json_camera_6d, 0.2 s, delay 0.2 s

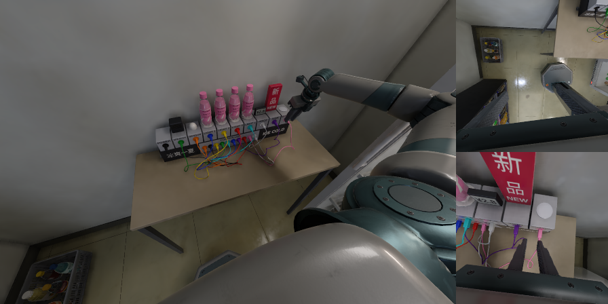R 334 -179 824, -10 37 93, 95 -24 19, 27. L -583 97 152, 8 71 70, 88 -38 28, 128. Base. Head -27 50. Camera 684, 0 -64 -76
{"right": {"position": [0.334, -0.179, 0.824], "rotation": [-0.291, -0.899, 0.328, 0.952, -0.238, 0.192], "gripper": 0.027}, "left": {"position": [-0.583, 0.097, 0.152], "rotation": [-0.465, -0.595, 0.656, 0.882, -0.380, 0.280], "gripper": 0.128}, "base": [0.000, 0.000, 0.000], "head": [-0.465, 0.867]}

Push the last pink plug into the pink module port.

{"right": {"position": [0.254, -0.130, 0.760], "rotation": [-0.288, -0.900, 0.326, 0.952, -0.232, 0.199], "gripper": 0.027}, "left": {"position": [-0.584, 0.098, 0.152], "rotation": [-0.465, -0.595, 0.656, 0.882, -0.381, 0.279], "gripper": 0.128}, "base": [0.000, 0.000, 0.000], "head": [-0.464, 0.867]}
